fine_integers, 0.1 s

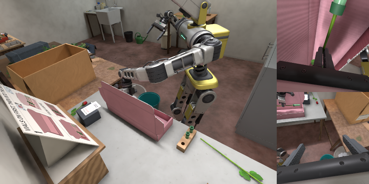R 251 -362 1129, 71 33 -63, 60 -75 28, 110. L 481 203 893, -6 43 -90, -68 -68 -28, 5. Base. Camera 410 885 1535, 2 -78 -62, -99 6 -11
25076,-36226,112855,-25824,-10945,-13421,11000,48104,20274,89342,-25469,9865,3117,473,0,0,0

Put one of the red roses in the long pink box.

25066,-36224,112861,-25824,-10944,-13420,11000,48106,20276,88943,-25487,9874,3134,0,-4,-5,-1
